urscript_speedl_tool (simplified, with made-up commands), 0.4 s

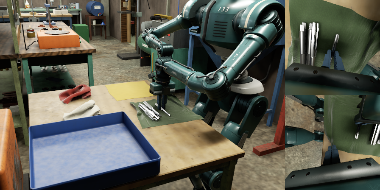R 136 471 1238, 8 99 -15, -72 -5 -69, 2. L 98 503 1114, 0 100 0, 91 0 40, 11. Base. Camera 518, 1 37 93, 100 -2 0

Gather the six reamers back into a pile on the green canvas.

right: speedl(in_tool([0.000, 0.000, 0.000, 0.00, 0.00, 0.00]), a=5)
right: rq_move(255)
left: speedl(in_tool([0.000, 0.000, -0.010, 0.00, 0.00, 0.00]), a=5)
left: rq_move(236)
set_base([0.000, 0.000, 0.000])
